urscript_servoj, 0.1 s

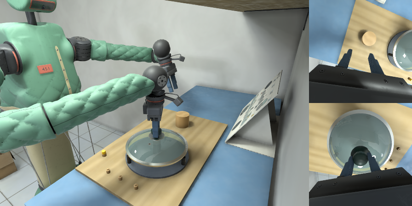R joints 77 27 -76 96 -101 99 42, 797 -18 946, 0 0 -100, 42 -91 0, 40. L joints 71 59 -64 122 -110 95 62, 717 287 1014, 32 2 -95, 7 -100 0, 50. Torso joints 643. Base. Camera 1123 -537 1325, -49 78 -39, 85 53 -3
servoj([1.3472, 0.4774, -1.3284, 1.6786, -1.7644, 1.7235, 0.7275]) # right
rq_move(162) # right
servoj([1.2386, 1.0219, -1.1178, 2.1263, -1.9285, 1.6495, 1.0813]) # left
rq_move(140) # left
set_torso([0.643])
set_base([0.000, 0.000, 0.0000])

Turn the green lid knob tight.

servoj([1.3462, 0.4780, -1.3279, 1.6791, -1.7647, 1.7248, 0.7444]) # right
rq_move(130) # right
set_base([0.000, 0.000, 0.0003])
